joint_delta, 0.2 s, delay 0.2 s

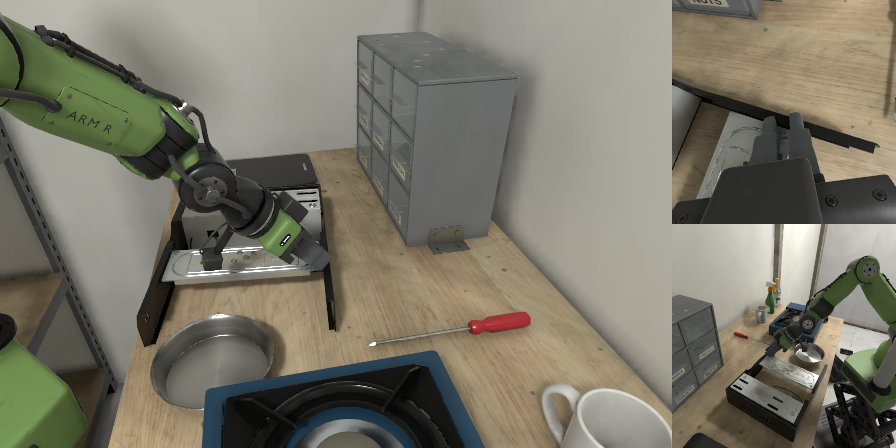R joints -50 42 31 106 21 -6 -5, 231 509 938, 26 59 -77, 91 -41 0, 13. Torso joints 193. Camera 563 84 1335, -48 69 -54, 83 56 -2

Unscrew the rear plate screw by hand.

R398518490461671528708500
